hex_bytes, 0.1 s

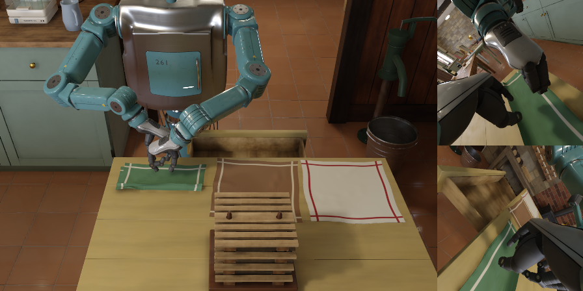R -184 930 1104, -1 97 -25, 100 1 -1, 16, tips 15 25 124, 15 69 125, 6 43 74. L -167 917 1037, 0 100 1, 100 0 -1, 17, tips 15 -24 124, 15 -69 125, 6 -43 74. Base. Camera 1779, 0 62 78, 100 0 0

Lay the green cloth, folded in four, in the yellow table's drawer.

80780F830800800800D3C8008008008008008008008008007E77D384F800800800D37800800800800800800800800800800800800
